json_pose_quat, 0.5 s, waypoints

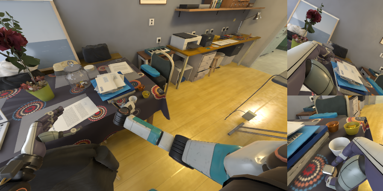R 604 -76 24, 71 27 -65, 32 -95 -4, 9, tips 15 25 122, 16 63 122, 6 36 87, -9 32 79, -18 32 70. L 418 159 253, 57 -76 -30, -82 -50 -28, 93, tips 15 10 122, 21 -103 119, 4 -105 123, -13 -106 119, -28 -102 98. Camera 121 -31 569, 67 -27 -69, -38 -93 0
{"right": {"position": [0.604, -0.076, 0.024], "rotation": [0.086, -0.899, -0.138, -0.408], "gripper": 0.009, "thumb": [0.015, 0.025, 0.122], "index": [0.016, 0.063, 0.122], "middle": [0.006, 0.036, 0.087], "ring": [-0.009, 0.032, 0.079], "little": [-0.018, 0.032, 0.070]}, "left": {"position": [0.418, 0.159, 0.253], "rotation": [0.184, 0.661, -0.462, 0.562], "gripper": 0.093, "thumb": [0.015, 0.010, 0.122], "index": [0.021, -0.103, 0.119], "middle": [0.004, -0.105, 0.123], "ring": [-0.013, -0.106, 0.119], "little": [-0.028, -0.102, 0.098]}}

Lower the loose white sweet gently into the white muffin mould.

{"right": {"position": [0.604, -0.078, 0.046], "rotation": [0.089, -0.900, -0.141, -0.404], "gripper": 0.000, "thumb": [0.016, 0.036, 0.120], "index": [0.017, 0.055, 0.120], "middle": [0.007, 0.033, 0.079], "ring": [-0.009, 0.030, 0.072], "little": [-0.016, 0.030, 0.063]}}
